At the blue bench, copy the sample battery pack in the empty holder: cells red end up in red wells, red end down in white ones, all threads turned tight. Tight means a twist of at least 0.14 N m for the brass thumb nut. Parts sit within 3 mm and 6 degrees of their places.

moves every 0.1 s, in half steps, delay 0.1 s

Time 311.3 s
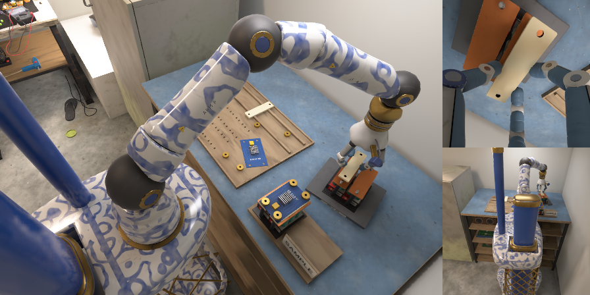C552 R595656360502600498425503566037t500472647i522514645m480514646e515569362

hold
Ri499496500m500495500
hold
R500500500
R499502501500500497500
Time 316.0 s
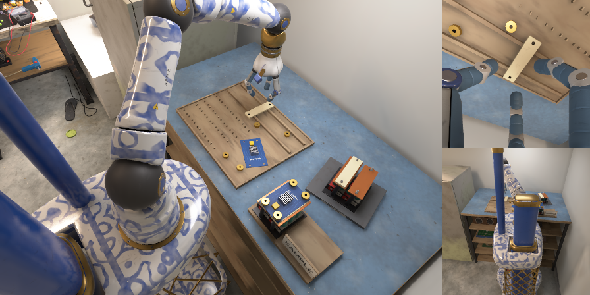C552 R538655431500600500445500583051t500467647i529517647m471517647e475566385

R482574521
R493574507
R500556500
R501526499
hold
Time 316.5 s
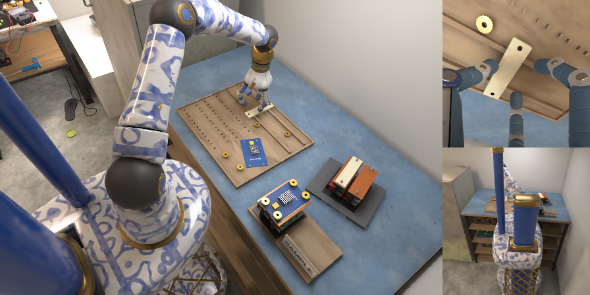C552 R535672436499600500446500584051t500467647i529517647m471517647e476574391

hold
R500500500
R501508499
R504522496e499514507
R504532496500498500500
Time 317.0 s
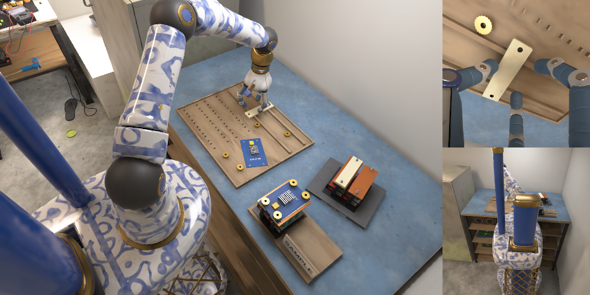C552 R535673435500600500446499584051t500467647i529517647m471517647e476574391

R501532499
R501522499
hold
hold
hold
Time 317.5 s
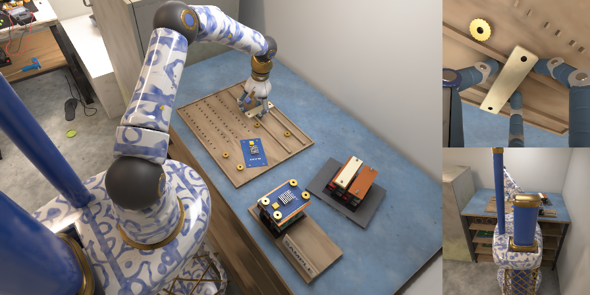C552 R535680435500600500445500583051t500467647i529517647m471517647e477578393

Rt500505500i496498500m505497500
hold
Rt500505500i496498500m505497500
Ri496498500m505497500
Rt500500499i496497500m501499500
Ri495497500
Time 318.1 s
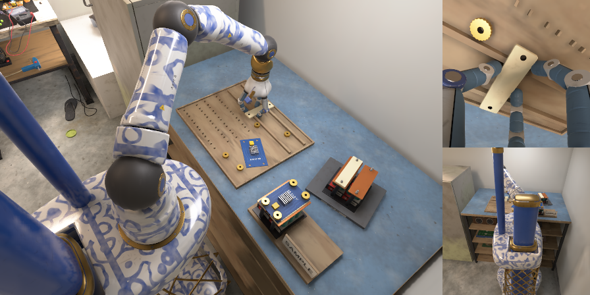C552 R535680435500600500445500583041t500471647i525515647m476514647e477578393

Ri495497500m499500499
Rt500504499i498498499m505496498
Rt500507498i496497497m508495497
Rt500507499i497497498
R500492500m504496499
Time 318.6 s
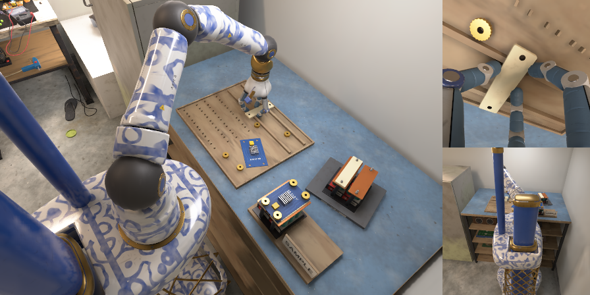C552 R535680435500600500445500583037t500470646i521513646m479513646e477578393

R500480500t500505499i498496499m501496500
R500472500
R500470500m501496499
R500476500
Ri499495499m501496498
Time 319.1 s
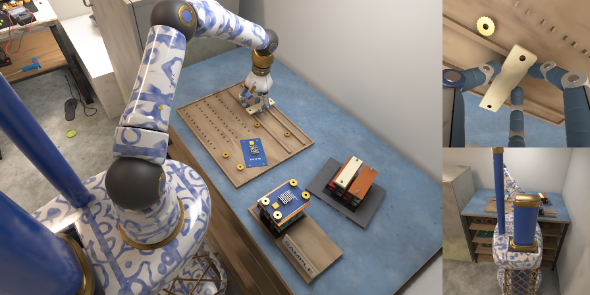C552 R535674435500600501445499583036t500471647i520513646m480513647e476575392

hold
hold
Ri497498498m504497498
R499494499
R500466500
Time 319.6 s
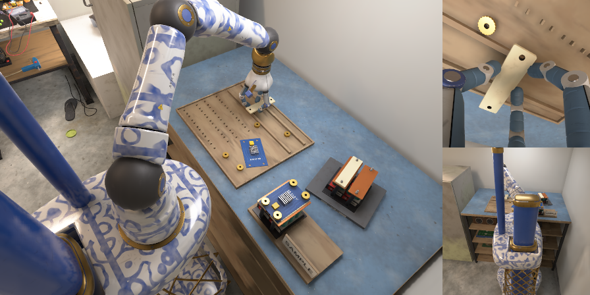C552 R535673435500600500445499583035t500470647i520513646m481513645e476574391

R500436500
R501412499e486466480
R507404490
R526428464499498499500
R546460436499494499500
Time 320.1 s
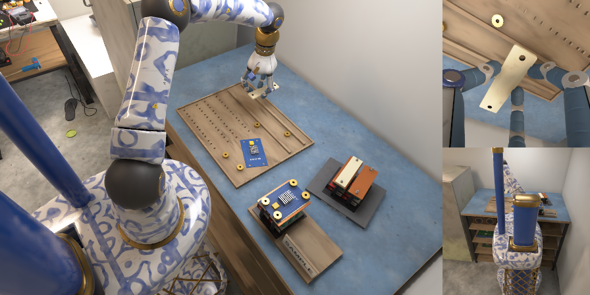C552 R536653433500600501445499583035t500470647i520513645m481513645e474567387

R558484420499492501500
R562494416499492501500e531486477
R562498416499494499500
R561500414499494499500
R562500413499492499500
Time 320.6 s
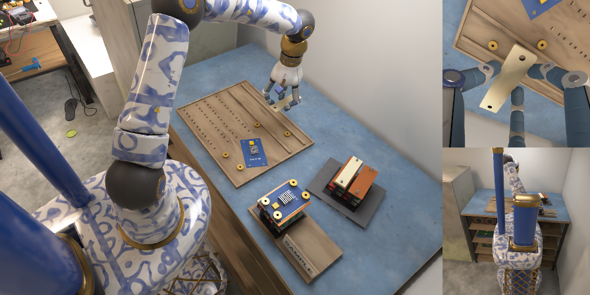C552 R551650413500600500440500580035t500470647i520513645m481513645e481560379

R561500414497492500500e538496478
R561500414497492500500e538500481
R561500414499492499500e541502478
R561500414499494499500e543502475
R561500414499494499500e545506474
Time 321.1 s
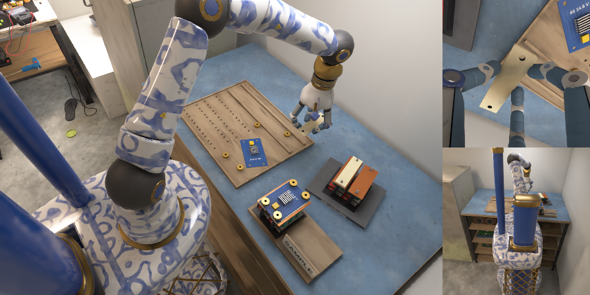C552 R569650387501600499434501575035t500470647i520513645m481513645e492559372

R562500416499492499500e546508472
R562500416499492499500e548510471
R561498414499494499500e549512470
R561498414499494499500e549516467
R562500416500492497500e552520464
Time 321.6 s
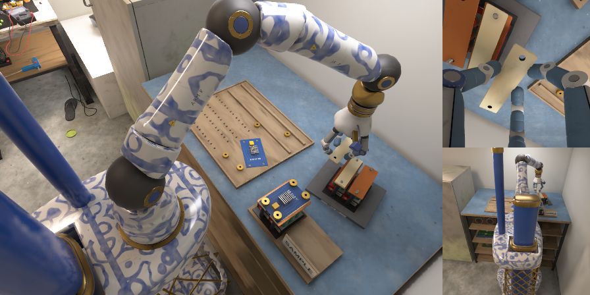C552 R586650363501600497429503570035t500470647i520513645m481513645e506562364

R560502419500492497500e549522464
R544514437
R529528461499498499500i498497500m502496499
R514530483
R504526496
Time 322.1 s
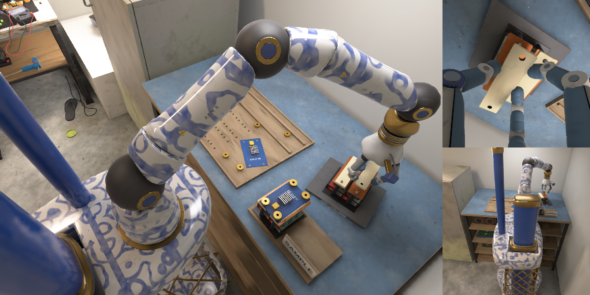C552 R598654346502600497425503566035t500470647i520513645m481513645e518568356

R499514501
hold
hold
hold
R499504499500500497500
R499508499
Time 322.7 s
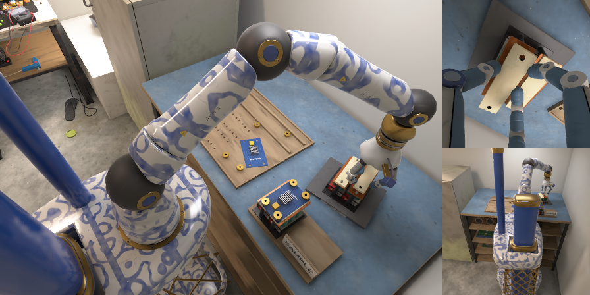C552 R598657346502600497425504567035t500470647i520513646m481513645e519569357

R500508500500500497500
R500510500
R500510500
R500510500
R500510500
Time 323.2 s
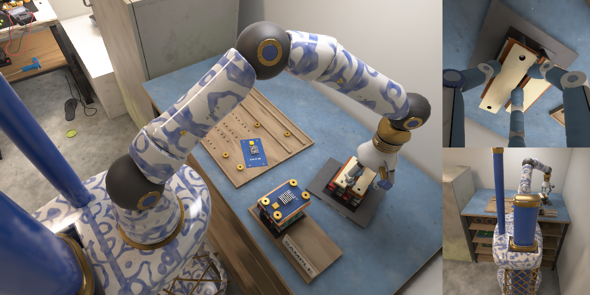C552 R598660346504600497426505567035t500470647i520513646m481513645e519569357

R500510500
hold
hold
hold
Rt500503499i499499499m501498499
Rt500501500i499500500m501500500
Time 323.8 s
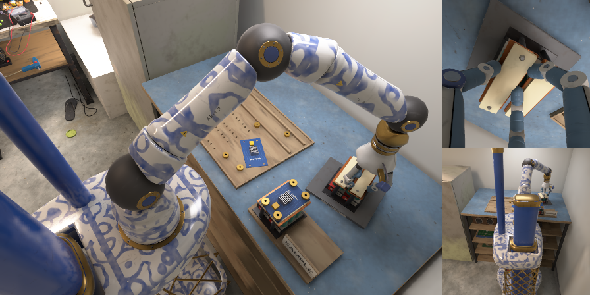C552 R598662346504600497426505567035t500470647i520513646m481513645e519570357

Rt500499500i501500500m499500500
Rt500498500i502501500m498501500
Rt500498500i503501500m497501500
Rt500497500i503501500m497501500
Ri507503501m494503501
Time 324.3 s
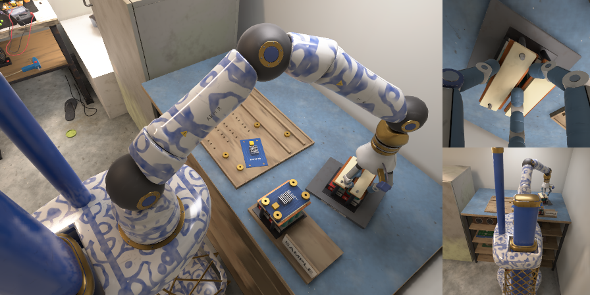C552 R598662346504600497426505567040t500468647i522514646m479514646e519570357

Rt500499500m494503501
Ri505502501m495502501
Rt500501499i504502500m495502500
Ri504502500
R500500500i504503501m496501501
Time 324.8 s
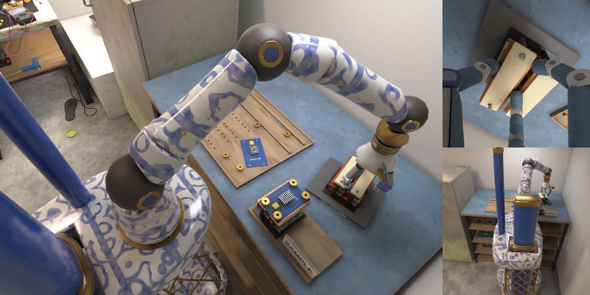C552 R598661346504600497426505567049t500467647i528516646m472516646e519570357

R500484500t500505500i497499501m503498501
R500460500
R482452510500516500500t500504500i495497500m505498500
R452466529501546501500t500503499i495497498m504498498e455472529
R430482546501568501500t500505499i493496498m506497498e438472546
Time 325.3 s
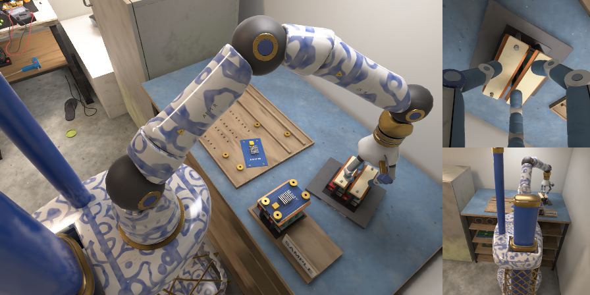C552 R595654348504600497432505573042t500472646i525515647m475515647e517567357

R417492554500582500500t500500501i499500500m501500500e430474552
R412498556500588500500t500499501i502501501e424478549
R410500558501590501500m498501501e424484546
R410500558501590501500e424490544
R412500556501588501500e421492541
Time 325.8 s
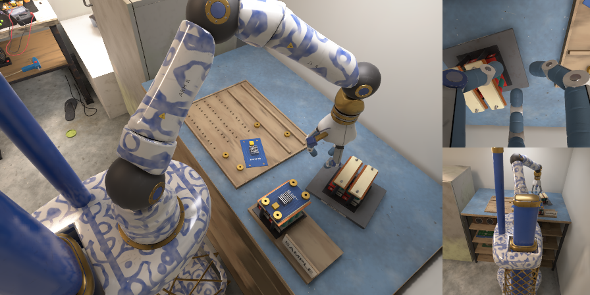C552 R573652363502600497504503600039t500473647i524514647m477514646e497560370

R409500556501590501500e419496538
R409500556501590501500e418500535
R410500558501588501500e416504532
R412500556501588501500e413510530
R416510552501588501500e418518529
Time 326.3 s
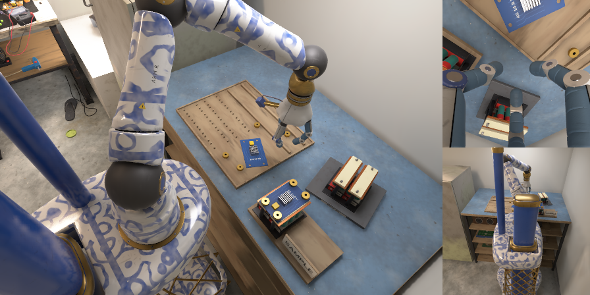C552 R548652379501600499578500563039t500473647i524514647m476514646e474558379

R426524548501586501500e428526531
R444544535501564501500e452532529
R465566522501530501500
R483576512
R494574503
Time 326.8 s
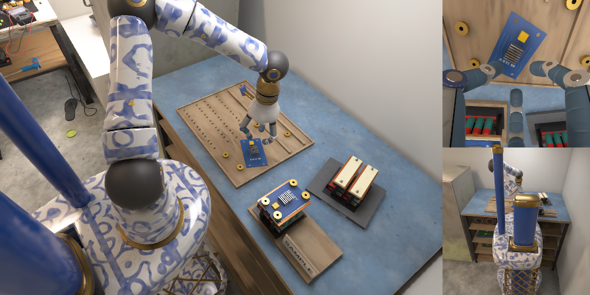C552 R533664389500600500599500513039t500473647i524514647m476514646e458566387

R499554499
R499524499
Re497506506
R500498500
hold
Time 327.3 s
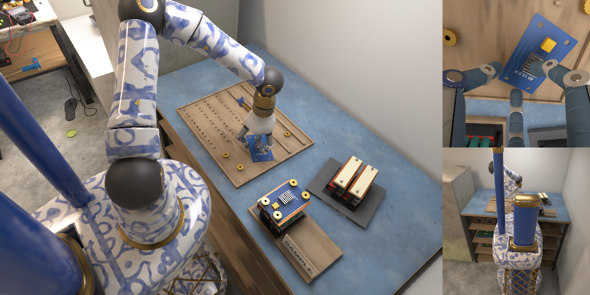C552 R532673389500600500599500514039t500473647i524514647m476514646e461570391

hold
R511498508
R523498519
R529498525500498500500
R526498522
